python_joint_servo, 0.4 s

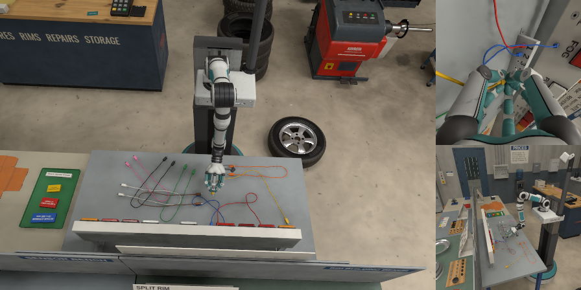R joints -6 60 130 9 -65 38, 560 13 957, 82 -7 -57, 41 -62 66, 5, tips 0 -17 145, 6 -6 141, 5 4 141, -5 7 143, -15 2 144. Torso joints 895. Base. Camera 1206 4 2393, -55 1 -84, -3 100 4
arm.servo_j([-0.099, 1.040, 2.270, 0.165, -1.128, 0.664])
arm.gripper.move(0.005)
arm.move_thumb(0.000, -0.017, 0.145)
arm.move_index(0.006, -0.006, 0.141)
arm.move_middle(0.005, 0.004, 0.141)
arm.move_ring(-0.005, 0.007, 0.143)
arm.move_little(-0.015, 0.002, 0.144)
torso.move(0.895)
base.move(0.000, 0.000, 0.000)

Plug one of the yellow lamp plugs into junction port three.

arm.servo_j([-0.009, 1.120, 2.011, 0.150, -0.963, 0.627])
arm.gripper.move(0.013)
arm.move_thumb(0.000, 0.008, 0.127)
arm.move_index(-0.015, 0.005, 0.122)
arm.move_middle(-0.010, -0.014, 0.121)
arm.move_ring(0.011, -0.015, 0.120)
arm.move_little(0.018, -0.005, 0.121)
